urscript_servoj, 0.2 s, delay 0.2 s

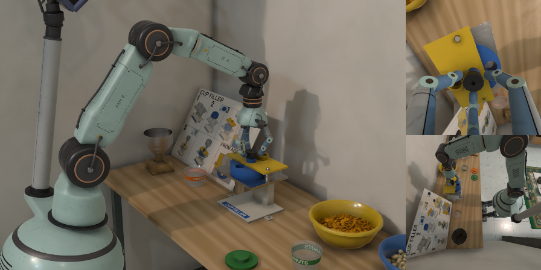R joints 5 17 89 0 63 -137, 491 -51 961, -1 -2 -100, -67 74 -1, 45, tips 0 -31 146, 26 16 147, -27 15 146. Torso joints 181. Base. Camera -445 -1299 1584, 49 80 -34, 85 -52 -1
servoj([0.0922, 0.3034, 1.5590, -0.0076, 1.1011, -2.3905])
rq_move(174)
set_thumb([0.000, -0.031, 0.146])
set_index([0.026, 0.016, 0.147])
set_middle([-0.027, 0.015, 0.146])
set_torso([0.181])
set_base([0.000, 0.000, 0.0000])

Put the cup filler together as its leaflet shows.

servoj([0.0912, 0.3003, 1.5640, -0.0090, 1.0944, -2.4588])
set_index([0.027, 0.016, 0.147])
set_middle([-0.026, 0.015, 0.146])
set_base([0.000, 0.000, 0.0001])
